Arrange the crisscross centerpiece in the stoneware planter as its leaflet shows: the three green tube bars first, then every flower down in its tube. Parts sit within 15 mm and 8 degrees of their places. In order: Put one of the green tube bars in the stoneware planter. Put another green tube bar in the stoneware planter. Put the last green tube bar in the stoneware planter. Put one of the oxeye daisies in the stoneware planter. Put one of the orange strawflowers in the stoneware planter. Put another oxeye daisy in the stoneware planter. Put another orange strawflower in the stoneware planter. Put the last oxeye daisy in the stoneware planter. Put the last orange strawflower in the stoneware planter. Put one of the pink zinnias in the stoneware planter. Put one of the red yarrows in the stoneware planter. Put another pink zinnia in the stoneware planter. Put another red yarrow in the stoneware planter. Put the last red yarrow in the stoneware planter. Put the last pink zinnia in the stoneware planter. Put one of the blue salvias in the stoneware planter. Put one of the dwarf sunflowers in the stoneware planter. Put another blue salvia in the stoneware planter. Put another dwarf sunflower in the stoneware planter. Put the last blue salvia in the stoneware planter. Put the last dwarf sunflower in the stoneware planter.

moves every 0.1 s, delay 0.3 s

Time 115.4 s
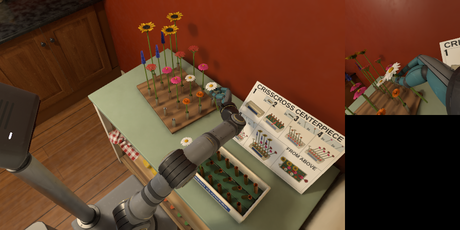C555 R538692416434536566569493572000t513531604i514545605m505536557e498654314

R483504427493491504500t502504499i500497499
R483505427494492505500
R482506427495492506500
R483508428496493507500
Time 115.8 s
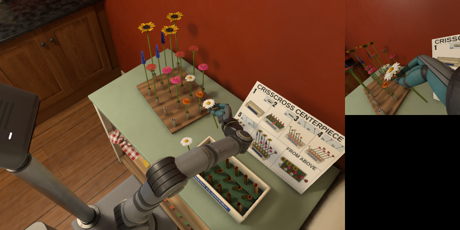C555 R534692396429542556561498579000t513531604i514545605m505536557e491647305

R484510432497494507500
R488512443498496507500
R492512456500497505500
R496509473
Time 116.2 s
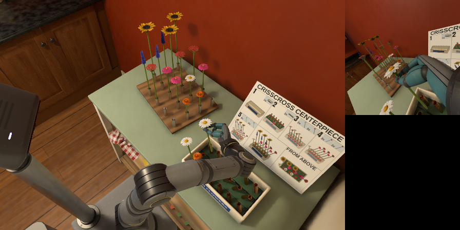C555 R528693373423542548555505583000t514531604i514546605m505536557e484643299

R498505486500498502500
hold
hold
R501500500
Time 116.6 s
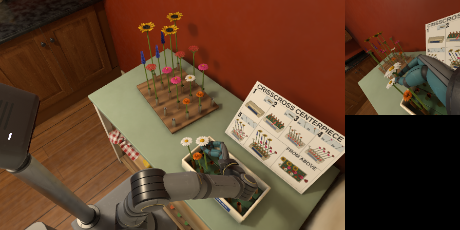C555 R524697354418537544551510585000t514531604i514546605m505536557e482643297

hold
Rt499504499
hold
R501501501
hold
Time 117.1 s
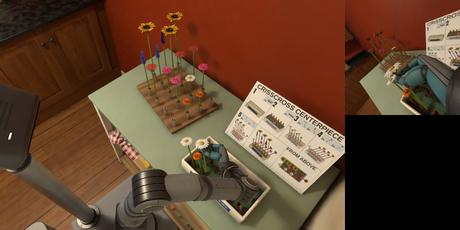C555 R524698353417537543550511586000t514531604i514546605m505536557e483643296

hold
R501500500
hold
hold
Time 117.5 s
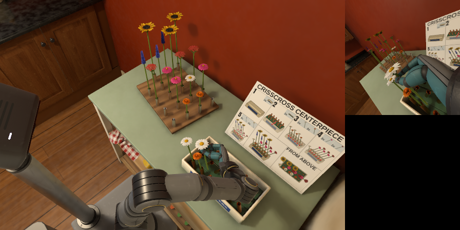C555 R524698353417537543550511586000t513531604i514546605m505536557e483643296

R502504498497501500500
R504510497495502499500
R506516495494502499500
R506521495
R506521495
R505520495499500500500
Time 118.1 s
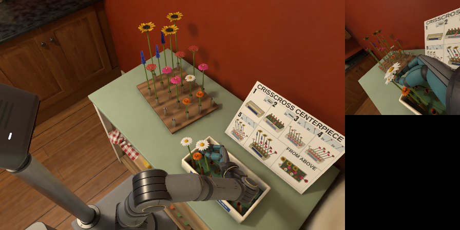C555 R524699352418538543551513585000t513531604i514546605m505536557e483643296

R505518495
R505518495
R506519494
R506521494
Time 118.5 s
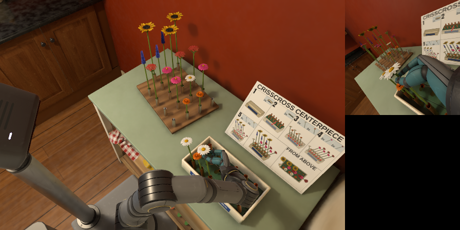C555 R526706351418539542551516584000t513531604i514546605m505536557e486644297

R507522493
R506522494
R505516496
R502509498
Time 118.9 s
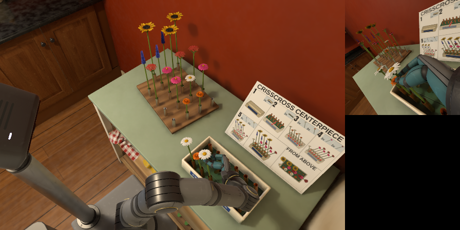C555 R528712349418540542551516584000t513531604i514546605m505536557e490646296

hold
Rt501504499
hold
hold
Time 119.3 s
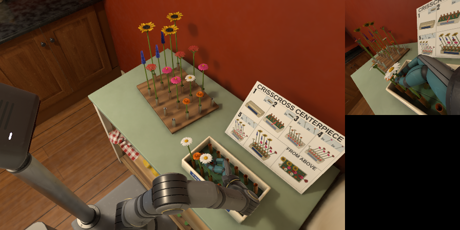C555 R529717347418539542551516584000t513531604i514546605m505536557e494648296

Rt500502500i500498500
Rt499500500i500499500
Rt500499500i500501500
Rt500498500
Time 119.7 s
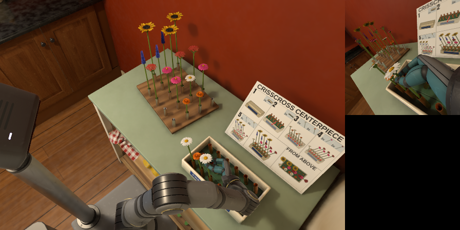C555 R529717347419540542551516584000t513531604i514546605m505536557e494648296

Rt500498500i500503500
Rt500497500
Rt500496500i499506500m500500502
hold
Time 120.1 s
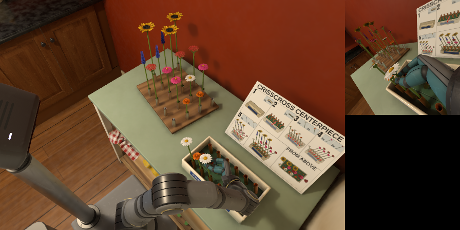C555 R529717347419540542551516584000t512529605i514547605m505536557e494648296

Rm500501503
Rm500500502
Rm500500502
hold
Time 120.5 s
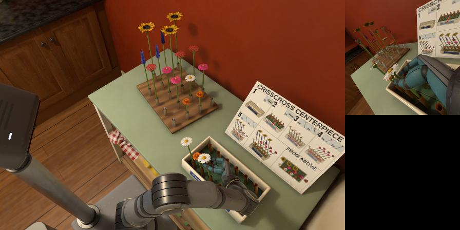C555 R529717347419540542551516584006t512526605i513552605m505537559e494648296

R505498498m500500502
R512495494m500500501
R520492489
R527489486
R528490488501501501500t500497500i500503500
R524492495504502502500
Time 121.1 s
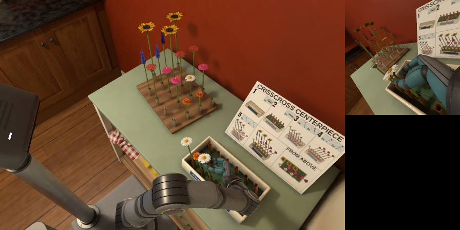C555 R530717347419540542551516584007t512525605i513553606m505537562e495648296

R519497511507504504500
R515502531510505506500
R512507549512506507500
R510510563512506507500
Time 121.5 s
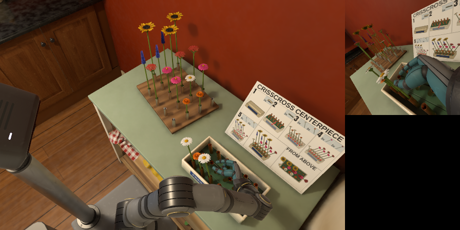C555 R538714343418539543552515584010t512523605i513555605m505537562e499651295

R508511570511506507500
R505511574509506506500
R503510576507505505500
R500510576505504503500
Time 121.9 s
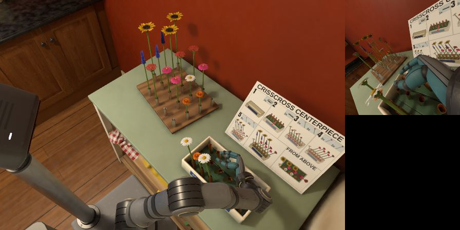C555 R543715356419528551555509583012t512522605i513556606m505537562e505655297

R499509576503503502500
R497509576
R495508577
R494508577e504526538
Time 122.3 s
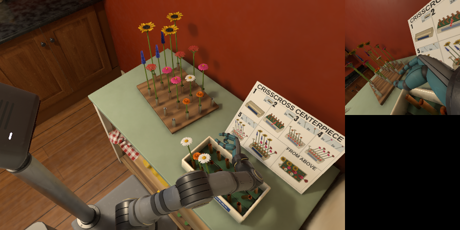C555 R544718379420518557559506581012t512522605i513556606m505537562e511662304

R492508576e501528540
R490508574
R488508566501502500500
R487506554
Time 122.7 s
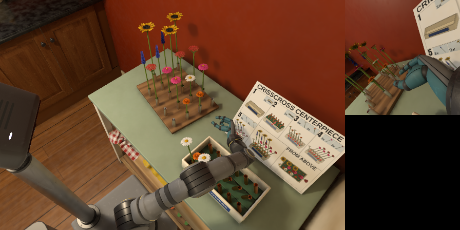C555 R543720403420517558559505580012t512522605i513556606m505537562e514670314

R489504538
hold
hold
R499500502501501500500
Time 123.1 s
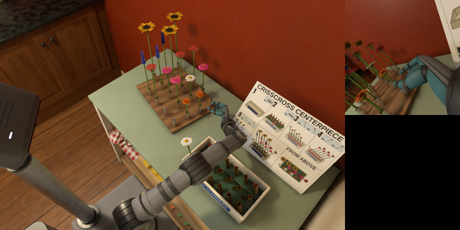C555 R540723424421516559560505580012t512522605i513556606m505537562e514680326

hold
hold
hold
hold
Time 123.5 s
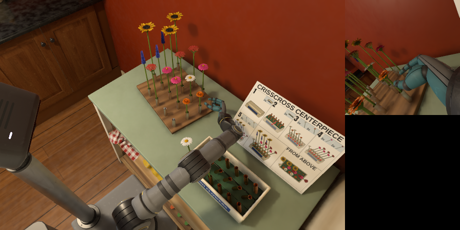C555 R538724430421516559561504579012t512522605i513556606m505537562e513682329

hold
hold
R500499499
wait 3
R494500504
R488501508
R483501512
R481502514
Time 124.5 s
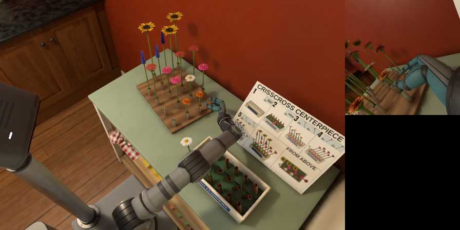C555 R538724430421516560561504579012t512522605i513556606m505537562e513682328

R482502514
R483502513
R489501508
hold
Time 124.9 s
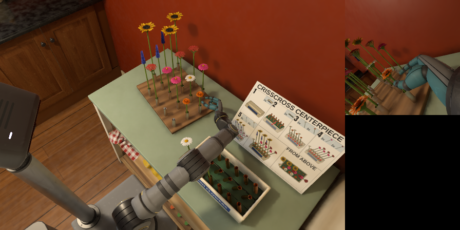C555 R534724433421516560561504579012t512522605i513556606m505537562e512681330

R498500501
Rt501504500i500497500
Rt500507500i500494500
hold
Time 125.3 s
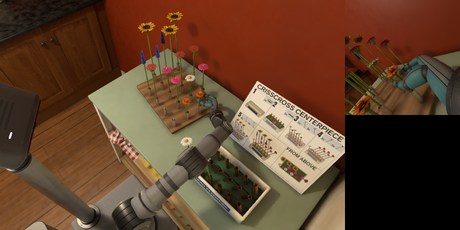C555 R529725436421516560561504579012t512522605i513556606m505537562e511681331

Rt500506500i500494500
Rt501503499i501497499
Rt501505498i501494498m500500498
R500498500t500505500i501495500m499500500
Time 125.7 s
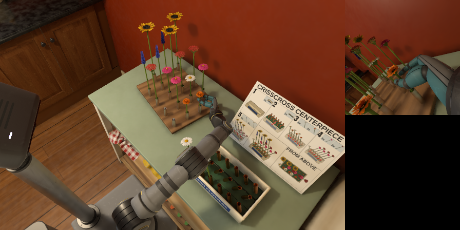C555 R529725436421516560561504579004t512528605i513552606m505537562e511681331

R500495500t500499500i500500501m500500501
R499490500t500502499i500498499m500500499
R499487501m500500498
R499486501t500506499i500495499m500500497
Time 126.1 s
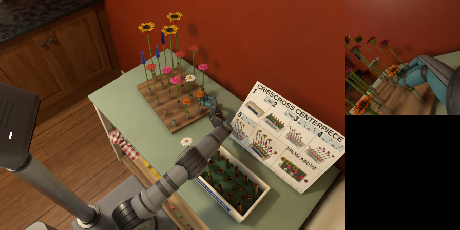C555 R529725436421516560561504579000t513532604i514547605m505537561e511681331

Rm500500497
R500494500i501495499
hold
Rm500500499
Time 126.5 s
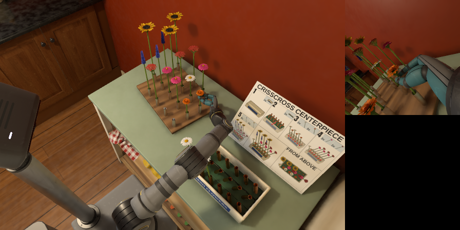C555 R529722437421516560561504579000t513532604i513547605m505537560e510679331

hold
hold
R499488501
R499477502
R498464503
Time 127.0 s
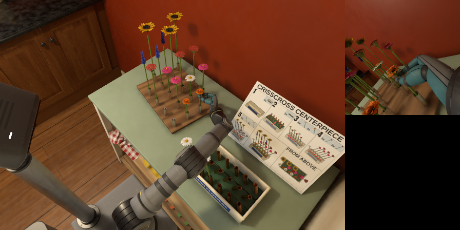C555 R529720437421516560561504579000t513532605i514547606m505537558e510679331

R498460503
R499463498
R500471491499500499500
R505477474
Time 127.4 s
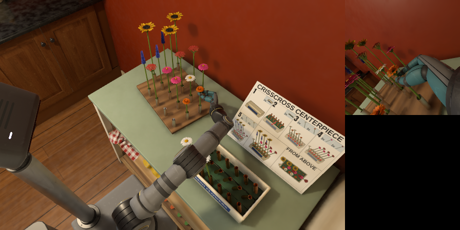C555 R528715437421516560561504579000t513532605i514547606m505537557e509676330

R508481457498500497500
R512482441497501497500
R514484431497501496500
R515485426496500496500
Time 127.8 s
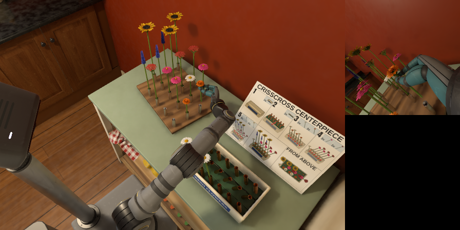C555 R528705435422517560561504579000t512532605i514547606m505537557e506670328

R515487424496500495500t502504499
R514489424496500495500
R512492424497500495500
R510496423497500496500
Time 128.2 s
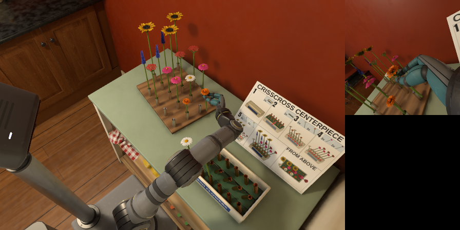C555 R532700419423521560562504578000t512532605i514547606m505537557e503658316

R507499423497500496500
R505504422497501497500
R502508423498501497500
R498513423498501498500
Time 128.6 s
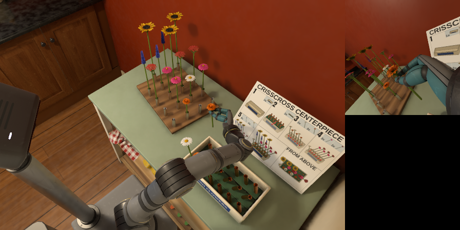C555 R536697392425528560563503577000t513532605i514546606m505537557e497650306

R496518425498501498500
R494522426498501498500
R494524431498501498500
R495524442497501497500
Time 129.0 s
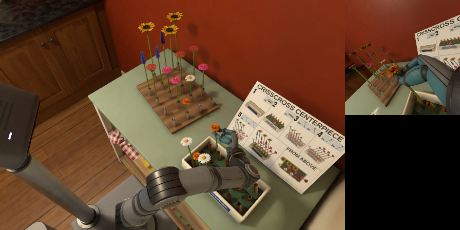C555 R537699371427532561565503576000t513532605i514546606m505537557e491646299

R497521456497502496500
R499515473
R500508487
hold
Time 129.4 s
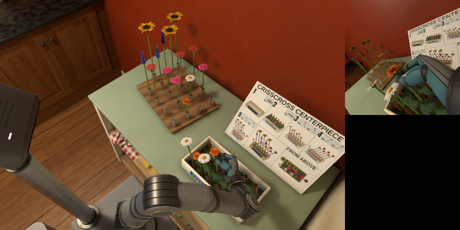C555 R536706346430535562567503574000t514532605i514546606m505537557e489645294

R500501499499499500500
hold
hold
hold
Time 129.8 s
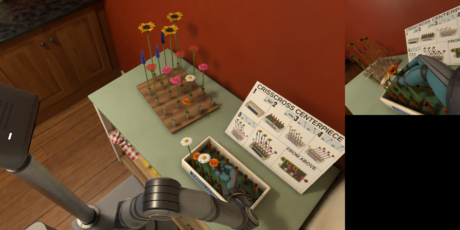C555 R535710340432538562568503573000t514532605i514546606m505537557e489645292

R503505500499500499500
R504510500498500498500
R505514498
R505515497498501499500
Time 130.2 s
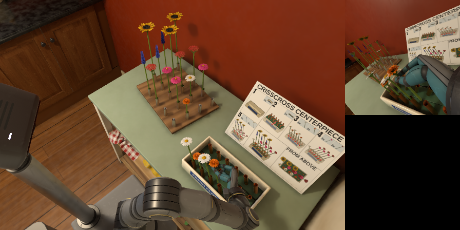C555 R535710340431538561567503574000t514532605i514546606m505537557e489645292

R505516496
R505516496
R505519495
R506521494t499504498
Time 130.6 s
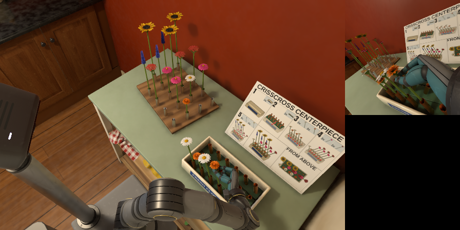C555 R537714339432541561568503574000t514532605i514546606m505537557e492646292

R506522494
R506520494
R504514496
R502508498
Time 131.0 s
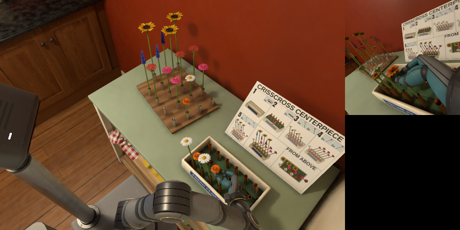C555 R538720337432541561568504573000t513532604i514546606m505537557e496649292

hold
hold
hold
hold
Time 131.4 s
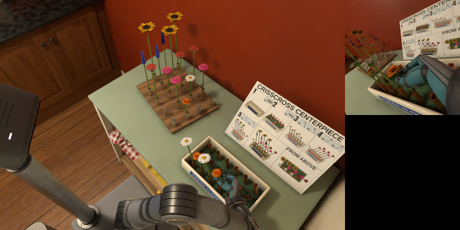C555 R539725336432541561568504573000t513532604i514546606m505537557e500651291

Rt501504499
hold
R500500501
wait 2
R501501500
R501502500t500503500i500497499
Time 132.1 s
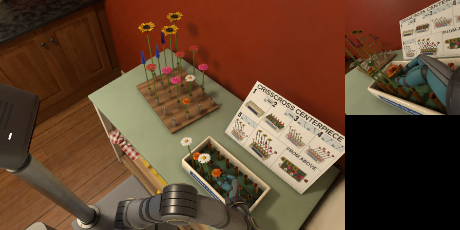C555 R539725336432541561568504573000t513532604i514546606m505537557e500651291

Rt500501500i500499500
Rt500499500i500501500
Ri500501500
Rt500498500i500502500
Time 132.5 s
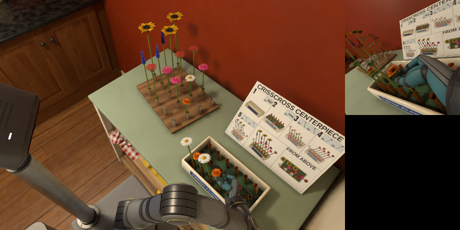C555 R539725336432541561568504573000t513531604i514546606m505537557e500652291

Rt500497500i500503500
Rt500495500i499506500m500500501
Rm500500502
hold
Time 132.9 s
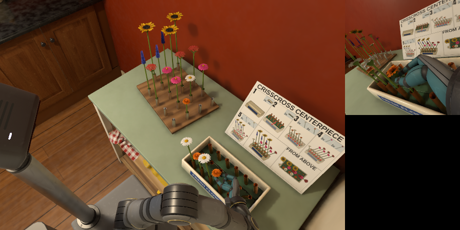C555 R539726336432541561568504573000t513530605i514548606m505537557e500652291

Rm500500502
Rm500500502
Rm500500502
R501500499
